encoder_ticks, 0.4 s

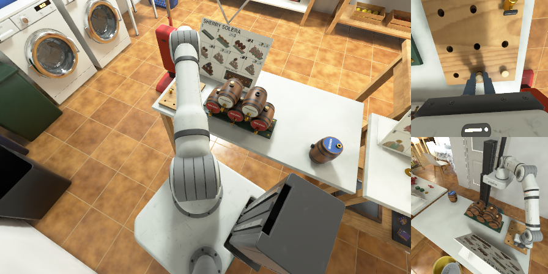R joints 49 74 54 -1 52 32, 518 -540 40, -1 -1 -100, 99 15 -1, 16. Torso joints 600. Base. Head -55 61. Camera -38 96 833, 28 -40 -87, -82 -57 0
2611,2890,2667,2040,2635,2416,16,600,0,0,2048,1422,2741

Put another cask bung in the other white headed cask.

2637,2778,2802,2040,2613,2390,0,600,0,0,2048,1422,2741
